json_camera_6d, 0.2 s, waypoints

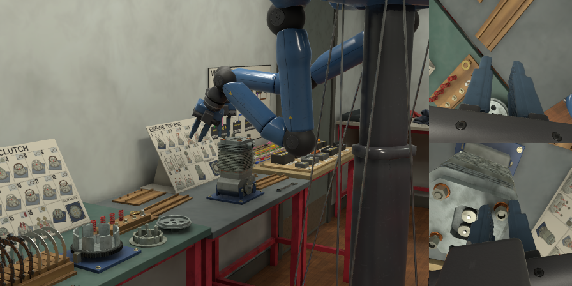R 37 -36 2112, 0 99 16, -100 0 2, 21. L -62 -25 1857, -43 79 44, 90 40 16, 22. Base. Camera 1349, 0 -99 -17
{"right": {"position": [0.037, -0.036, 2.112], "rotation": [-0.021, 0.159, -0.987, -1.000, -0.005, 0.021], "gripper": 0.021}, "left": {"position": [-0.062, -0.025, 1.857], "rotation": [0.048, -0.461, 0.886, 0.903, 0.400, 0.159], "gripper": 0.022}, "base": [0.000, 0.000, 0.000]}

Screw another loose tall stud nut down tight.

{"right": {"position": [0.037, -0.035, 2.113], "rotation": [-0.021, 0.160, -0.987, -1.000, -0.005, 0.021], "gripper": 0.000}, "left": {"position": [-0.062, -0.025, 1.857], "rotation": [0.048, -0.461, 0.886, 0.903, 0.400, 0.159], "gripper": 0.022}, "base": [-0.001, 0.000, 0.000]}
